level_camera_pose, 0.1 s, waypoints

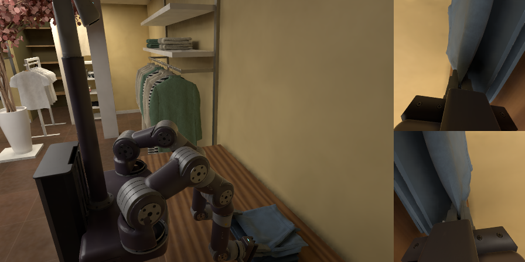R 275 802 710, 90 34 29, 32 -94 10, 11. L 200 803 924, 89 34 30, -32 94 -11, 11. Base. Camera 877, 0 36 93, 100 1 0
R569701427590534529532406510011 L550701481589534530468594489011 B500500500

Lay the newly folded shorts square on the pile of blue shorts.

R567702427590534529532406510009 L548702481589534530468594489009 B500499500
